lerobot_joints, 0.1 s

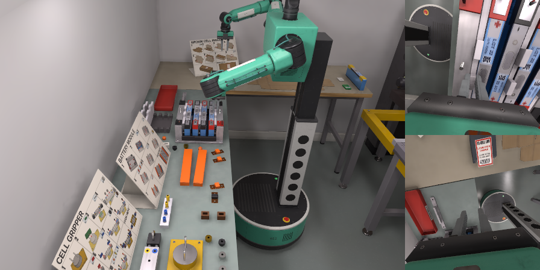R joints 53 103 -61 127 -88 80 116, 357 -507 350, -1 0 -100, -100 0 1, 26. L joints 70 12 -106 104 65 -75 7, 415 -42 125, 0 0 -100, 100 0 0, 13. Torso joints 866. Base. Camera 454 1685 1056, 2 -84 -55, -100 -3 1
{"right_j1.pos": 52.6, "right_j2.pos": 102.9, "right_j3.pos": -60.7, "right_j4.pos": 126.8, "right_j5.pos": -88.2, "right_j6.pos": 79.8, "right_j7.pos": 115.8, "right_grip.pos": 24, "left_j1.pos": 69.7, "left_j2.pos": 12.4, "left_j3.pos": -106.4, "left_j4.pos": 103.7, "left_j5.pos": 64.6, "left_j6.pos": -75.4, "left_j7.pos": 7.4, "left_grip.pos": 12, "t1.pos": 865.8, "forward.pos": 0.0, "left.pos": 0.0, "turn_left.pos": 0.0}

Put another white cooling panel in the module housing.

{"right_j1.pos": 52.6, "right_j2.pos": 102.9, "right_j3.pos": -60.7, "right_j4.pos": 126.8, "right_j5.pos": -88.2, "right_j6.pos": 79.8, "right_j7.pos": 115.8, "right_grip.pos": 24, "left_j1.pos": 69.6, "left_j2.pos": 12.4, "left_j3.pos": -106.5, "left_j4.pos": 103.6, "left_j5.pos": 64.5, "left_j6.pos": -75.4, "left_j7.pos": 7.3, "left_grip.pos": 22, "t1.pos": 865.9, "forward.pos": 0.0, "left.pos": -0.2, "turn_left.pos": 0.0}
